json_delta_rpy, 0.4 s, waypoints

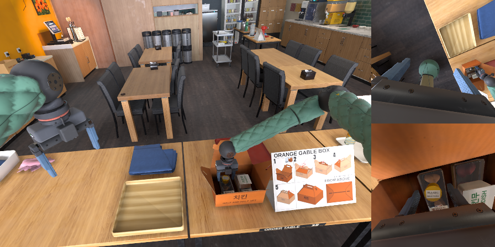R 610 -491 76, 0 0 -100, -78 -63 0, 68. L 800 78 596, 0 0 -100, 0 -100 0, 110. Base. Camera 327 205 930, 51 -66 -55, -81 -58 -6

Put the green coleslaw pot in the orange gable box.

{"right": {"position": {"x": 30.3, "y": -28.6, "z": 110.8}, "rotation": {"roll": 2.7, "pitch": 1.4, "yaw": -2.8}}, "left": {"position": {"x": -0.7, "y": 0.1, "z": 0.4}, "rotation": {"roll": 0.0, "pitch": -0.1, "yaw": 0.0}}, "base": {"forward": 0.1, "left": 0.1, "turn_left": 0.0}}
